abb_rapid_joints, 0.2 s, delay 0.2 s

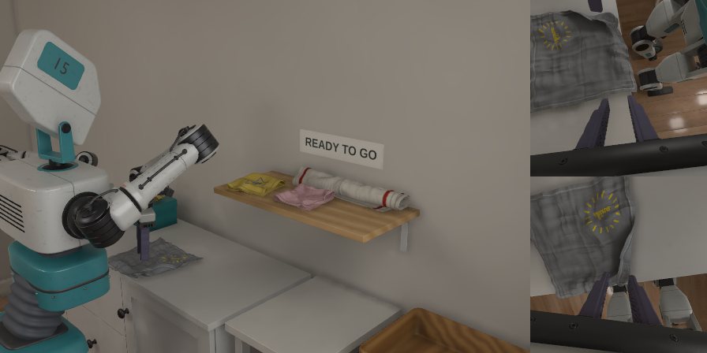R joints 120 8 -115 115 -70 53 116, 321 33 120, 1 13 -99, -35 -93 -13, 34. L joints 78 84 -80 130 -74 76 -48, 315 251 120, -4 -38 -93, -100 2 4, 34. Torso joints 306. Base. Camera -529 -1360 839, 68 68 -29, 71 -71 -1
T_ROB_R: MoveAbsJ [119.7,8.3,-115.3,115.3,-70.4,53.3,116.0], vmax, fine, tool0;
T_ROB_R: g_MoveTo 34.0;
T_ROB_L: MoveAbsJ [78.3,84.2,-80.1,129.6,-74.4,75.6,-47.8], vmax, fine, tool0;
T_ROB_L: g_MoveTo 34.0;
Set_torso [306.4];
Set_base [0.0,0.0,0.0];

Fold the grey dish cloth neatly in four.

T_ROB_R: MoveAbsJ [117.8,9.7,-114.0,114.1,-72.0,55.7,98.9], vmax, fine, tool0;
T_ROB_L: MoveAbsJ [84.8,81.2,-85.7,128.5,-75.8,76.1,-45.5], vmax, fine, tool0;
Set_base [0.0,-0.1,0.0];
